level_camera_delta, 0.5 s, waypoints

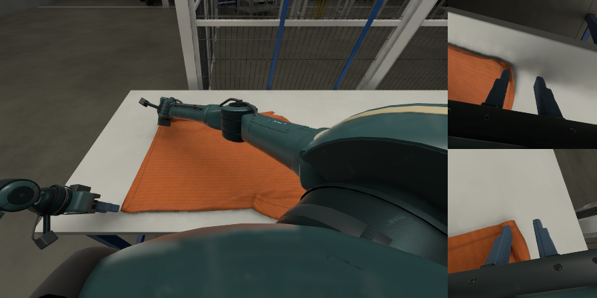R -279 481 647, -43 60 68, 13 -70 70, 33. L -343 503 213, 35 90 24, -94 34 10, 38. Base. Head -37 48. Camera 1335, 0 74 67, 100 0 0

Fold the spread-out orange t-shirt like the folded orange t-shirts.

R523439497501500498506 L483440505500502502501 B500500500 E501500
